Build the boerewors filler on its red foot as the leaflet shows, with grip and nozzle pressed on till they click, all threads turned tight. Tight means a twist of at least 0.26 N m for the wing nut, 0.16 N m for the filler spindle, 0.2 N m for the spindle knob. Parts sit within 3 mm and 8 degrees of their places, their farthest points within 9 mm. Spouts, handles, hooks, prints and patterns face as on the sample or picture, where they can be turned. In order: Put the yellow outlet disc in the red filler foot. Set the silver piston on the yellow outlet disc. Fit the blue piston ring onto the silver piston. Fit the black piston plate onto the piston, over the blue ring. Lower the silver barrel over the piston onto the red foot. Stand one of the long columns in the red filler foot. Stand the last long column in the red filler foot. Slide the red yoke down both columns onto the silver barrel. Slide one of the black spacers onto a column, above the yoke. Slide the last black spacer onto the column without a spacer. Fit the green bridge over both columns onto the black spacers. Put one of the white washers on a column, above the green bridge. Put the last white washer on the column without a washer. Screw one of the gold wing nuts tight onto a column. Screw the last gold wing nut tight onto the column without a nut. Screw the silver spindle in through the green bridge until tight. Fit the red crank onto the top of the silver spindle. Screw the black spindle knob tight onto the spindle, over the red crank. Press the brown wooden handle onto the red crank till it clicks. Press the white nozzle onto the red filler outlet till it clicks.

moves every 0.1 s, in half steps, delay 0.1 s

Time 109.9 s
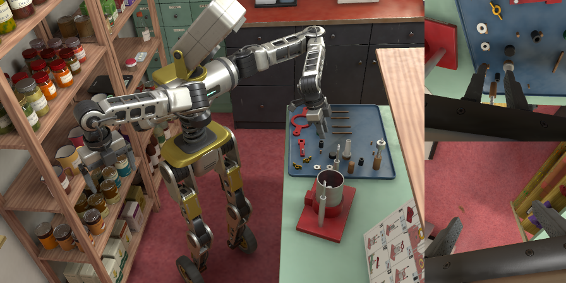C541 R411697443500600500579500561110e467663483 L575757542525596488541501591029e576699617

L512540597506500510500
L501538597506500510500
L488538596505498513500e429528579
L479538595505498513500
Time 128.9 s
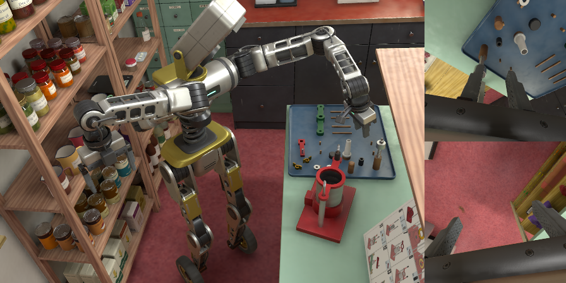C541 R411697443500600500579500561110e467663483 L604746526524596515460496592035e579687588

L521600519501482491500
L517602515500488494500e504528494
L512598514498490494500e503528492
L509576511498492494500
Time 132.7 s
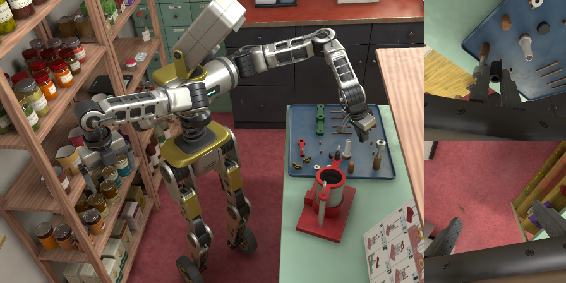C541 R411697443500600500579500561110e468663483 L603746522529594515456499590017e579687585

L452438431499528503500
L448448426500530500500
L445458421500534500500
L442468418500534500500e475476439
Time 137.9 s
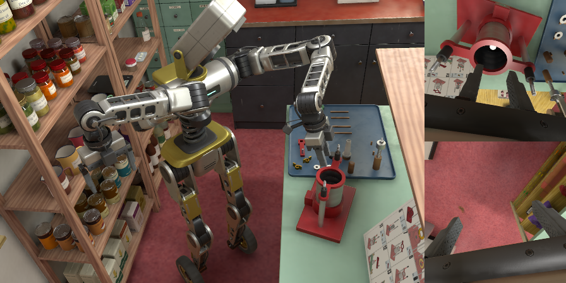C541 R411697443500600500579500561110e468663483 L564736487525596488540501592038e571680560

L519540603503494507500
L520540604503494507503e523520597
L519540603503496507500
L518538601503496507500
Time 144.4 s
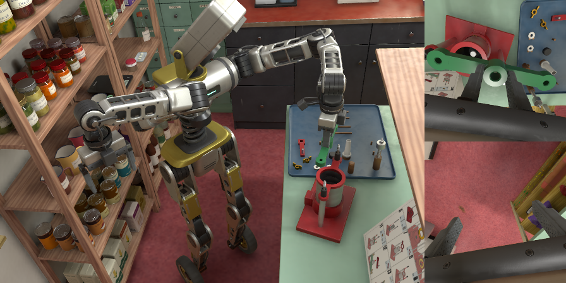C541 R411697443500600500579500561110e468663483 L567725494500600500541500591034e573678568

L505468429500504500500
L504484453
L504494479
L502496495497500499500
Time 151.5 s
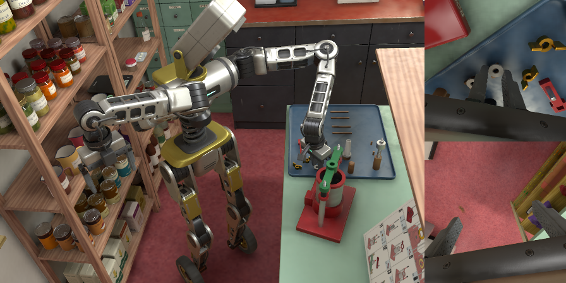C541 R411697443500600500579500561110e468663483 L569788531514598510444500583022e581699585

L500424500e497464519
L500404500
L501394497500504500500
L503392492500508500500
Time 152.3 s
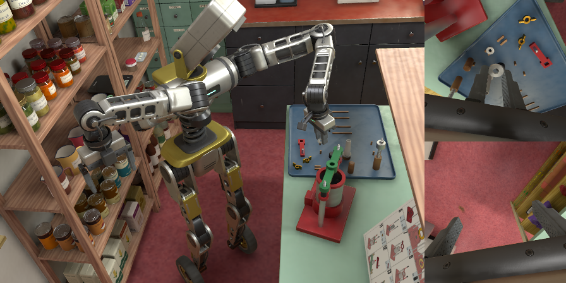C541 R411697443500600500579500561110e468663483 L570749526516598507457500590022e579685591

L518428434500562500500e490472461
L518438430500566500500e491478456
L519444427500568500500e490482454
L518446430500566500500e488484455
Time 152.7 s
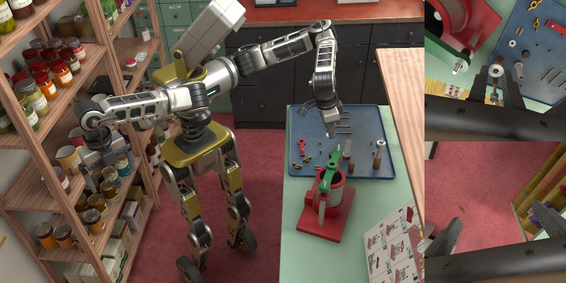C541 R411697443500600500579500561110e468663483 L574733512517598500502500600022e576678583

L516462444500554500500
L512478460499538498500
L507492480499520498500
hold
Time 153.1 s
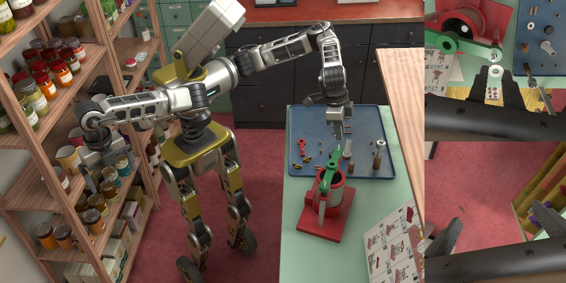C541 R411697443500600500579500561110e468663483 L577724499516598493541500591022e574676575

L500500500
hold
L500502500
L500516500
L501532502
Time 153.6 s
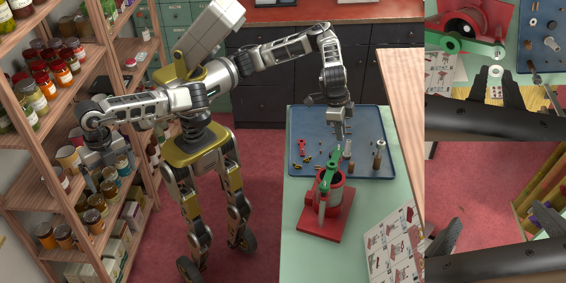C541 R411697443500600500579500561110e467663483 L578724499516598492544500590022e574676575

L501536502
L500534500
L498526501
L498520501
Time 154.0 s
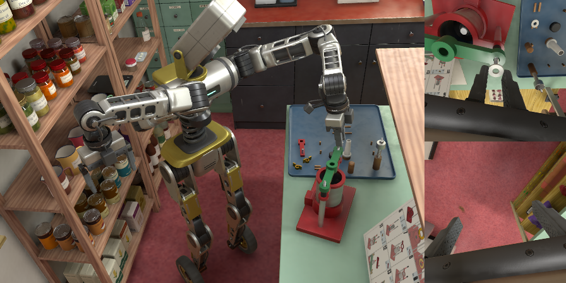C541 R411697443500600500579500561110e467663483 L578731499516598492544500590022e575679575

L500518500
L502518499
L500518500
L500516500
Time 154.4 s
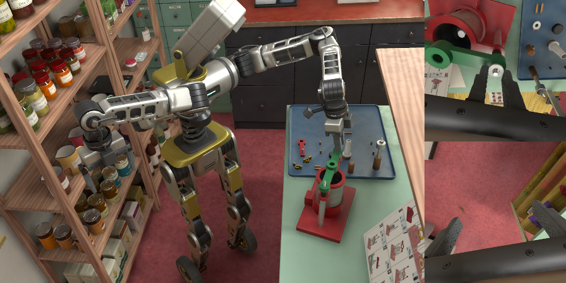C541 R411697443500600500579500561110e467663483 L578735499516598492543500590022e576681575

hold
L500502500
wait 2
L500502500500500500515
hold
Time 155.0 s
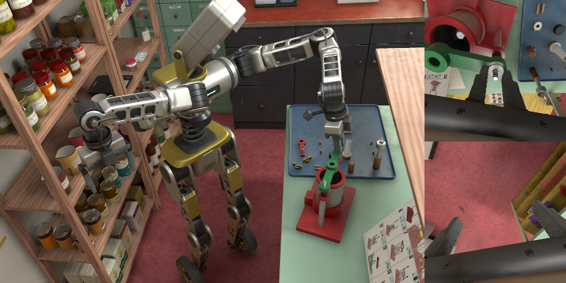C541 R411697443500600500579500561110e468663483 L578737499516598492543500590022e576681575

hold
hold
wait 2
L490490508501498502500
L479484522502496504497
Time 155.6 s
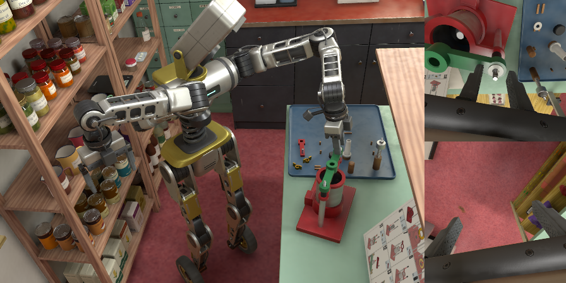C541 R411697443500600500579500561110e468663483 L578737499516598492543500590037e576681575

L460498545500492506500
L451526564502486510500e507502549
L474554567505484511500e511518552
L506574562505484511496e513536551
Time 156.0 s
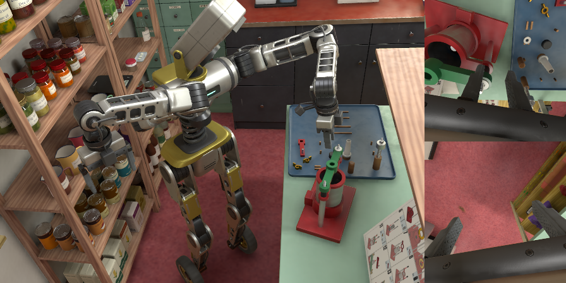C541 R411697443500600500579500561110e467663483 L570738508512599494538501593034e577681582

L528586558505484511500
L535586553504486509500
L533588549504488509500
L532590545503488507497
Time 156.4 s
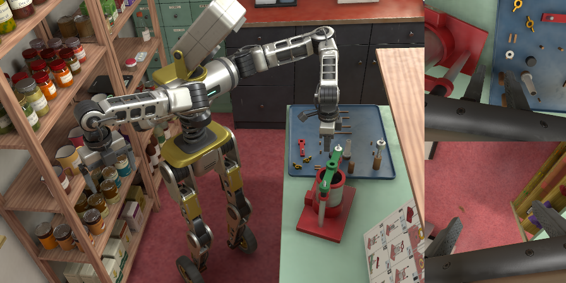C541 R411697443500600500579500561110e467663483 L574756521504600498526501596030e580690593

L525588533502492506500
L516582522502494504500e502526506
L508568510e502516495
L503550503e502512488
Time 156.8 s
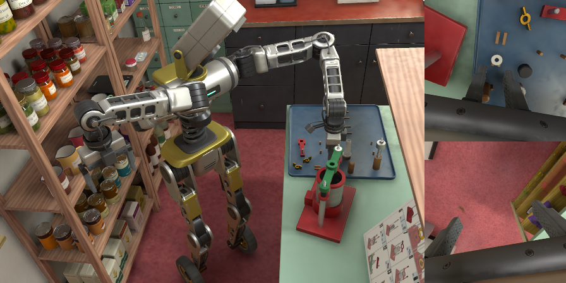C541 R411697443500600500579500561110e467663483 L579775529499600500520500598027e580698597

L500526500
L500508500
hold
hold
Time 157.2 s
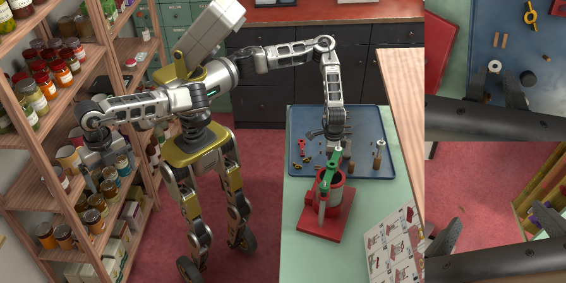C541 R411697443500600500579500561110e467663483 L580782529500600500519500598027e581699595

L500514500
L500530500497498499500
L500532500
L500524500500500500500
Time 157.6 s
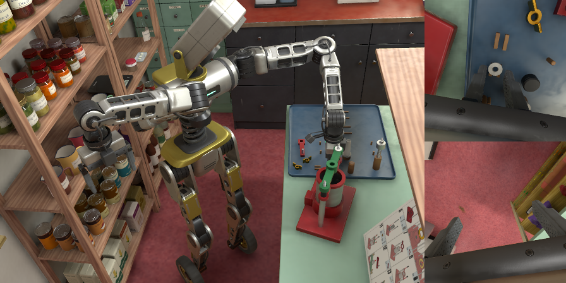C541 R411697443500600500579500561110e467663483 L580786529500600499519501598027e581701595

L500512500
hold
hold
L500500500500500500492
hold
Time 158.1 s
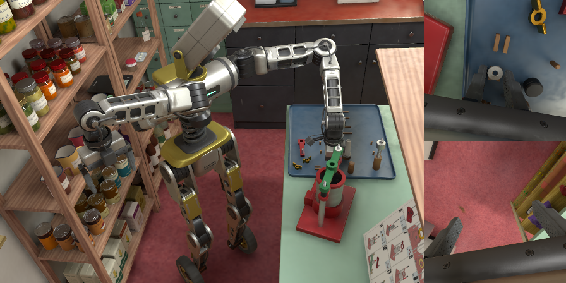C541 R411697443500600500579500561110e467663483 L580788529500600500519500598027e581702594

hold
hold
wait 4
L494480496
L488456492
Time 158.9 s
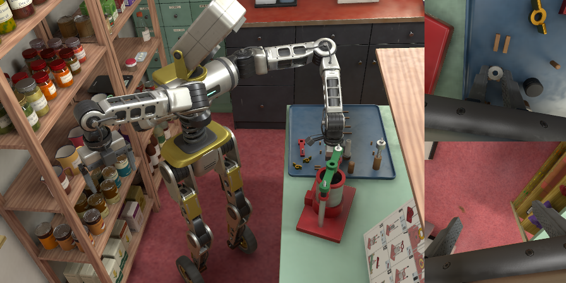C541 R411697443500600500579500561110e467663483 L580788529500600500519500598022e581702594

L477434481500502500500
L464418471500504500500
L456408466500506500500e497458477
L455406465500506500500e496456476
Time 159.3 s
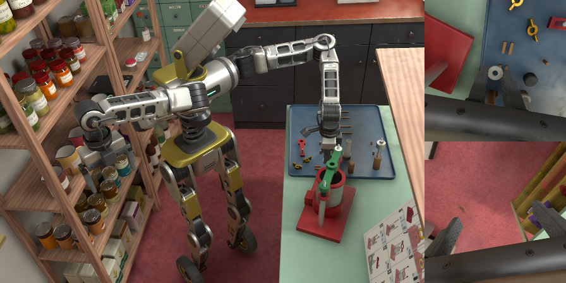C541 R411697443500600500579500561110e467663483 L573772524500600499521501598022e581697594

L456408462500506500500
L459410459500506500500
L463414448501506502500
L469420435501506502500
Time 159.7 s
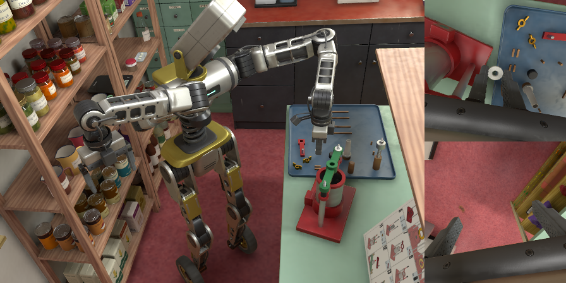C541 R411697443500600500579500561110e468663483 L565754517500600499525501597022e579688587

L475430424500508500500
L482438414500510500500e472464416
L487448406500510500500
L493456401500510500500
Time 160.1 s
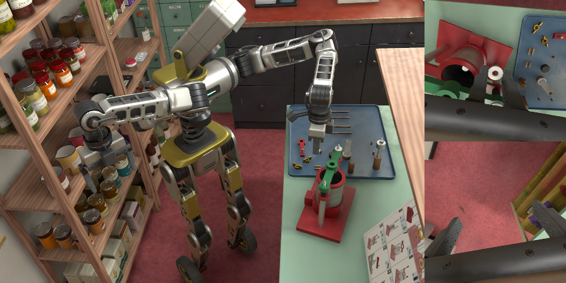C541 R411697443500600500579500561110e468663483 L559737498500600500532500595022e575681571

L497462399500510500500
L499464399499510498500
L501466402499510498500
L501468409497510499500
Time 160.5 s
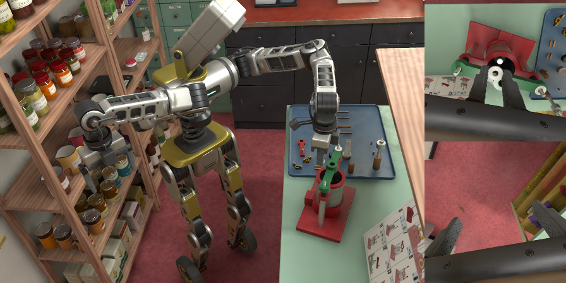C541 R411697443500600500579500561110e468663483 L558728476500600501539500592022e565678550

L501478428497508499500
L503492449
L503498471499502498500
L502500488
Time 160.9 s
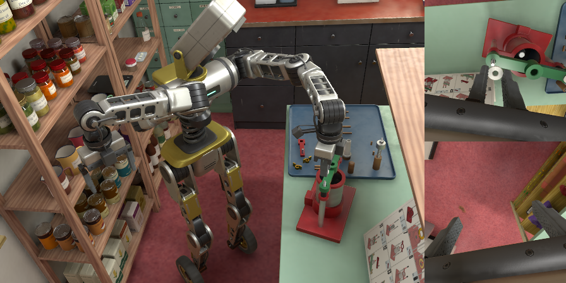C541 R411697443500600500579500561110e467663483 L558724461500600500543500590022e550680533

hold
hold
L503516501
L503532501498500501500
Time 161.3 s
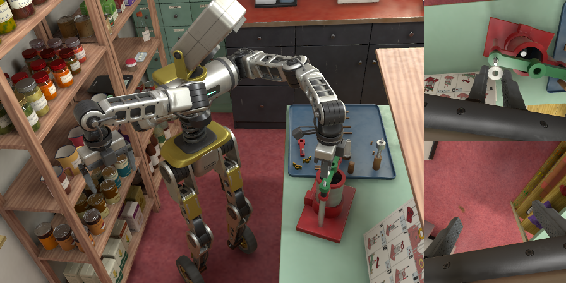C541 R411697443500600500579500561110e467663483 L558724461500600500544500590022e548681531

L503536501
L502532499
L500528500
L500522500
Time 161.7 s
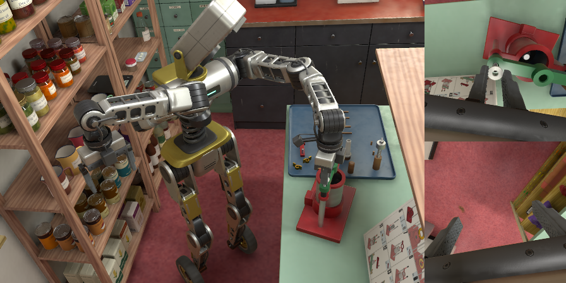C541 R411697443500600500579500561110e467663483 L558732461500600499544501590022e551684533

L501518502
L500518500
L500516500
L500516500
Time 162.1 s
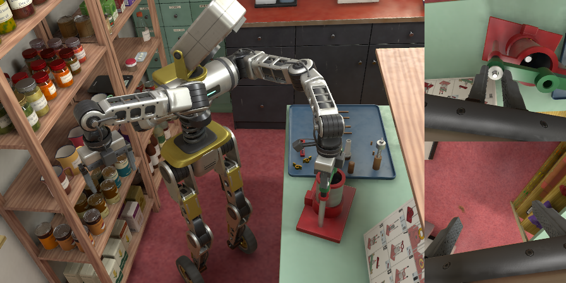C541 R411697443500600500579500561110e467663483 L558736461500600499544501590022e552686533

hold
L500502500
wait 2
L500502500500500500515
hold
